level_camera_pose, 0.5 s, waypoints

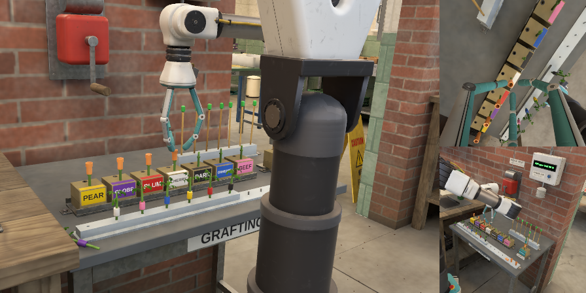R -92 277 999, 0 100 0, 60 0 -80, 28, tips 0 -20 200, 18 10 200, -17 10 199. Camera 401, 1 27 96, 100 -5 0
R477569500500600500560500420028t500500500i500500500m500500500

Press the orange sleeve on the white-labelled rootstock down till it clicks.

R479571497500600500560500420028t500501500
